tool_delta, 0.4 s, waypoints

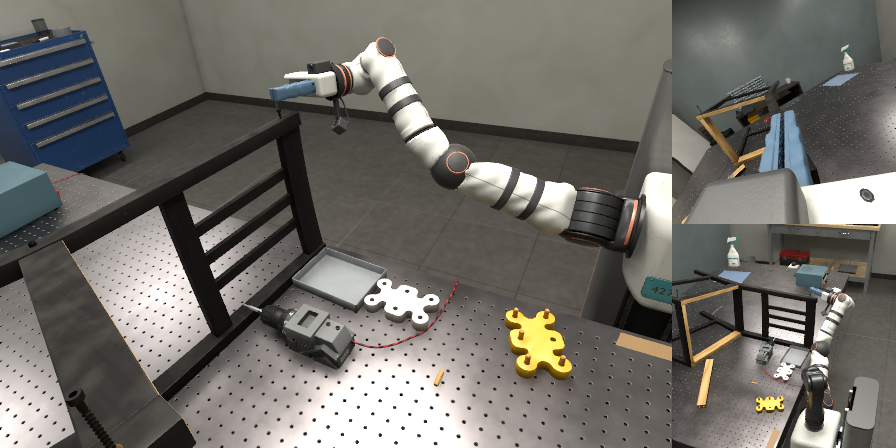R -130 255 811, -78 -9 -62, -63 16 76, 3. Camera 627, -5 56 82, 100 10 0

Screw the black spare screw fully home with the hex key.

R499499500500500499497
